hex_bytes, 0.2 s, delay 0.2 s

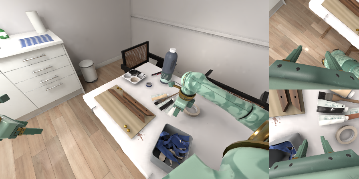R 231 492 345, -3 100 1, 63 1 78, 45. L -428 425 216, 14 91 39, 94 1 -35, 80. Base. Head -29 44. Camera 1363, 0 69 72, 100 0 0

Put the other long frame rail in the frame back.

AC978F84C7F57F682B984800800800800800800462800800800800800
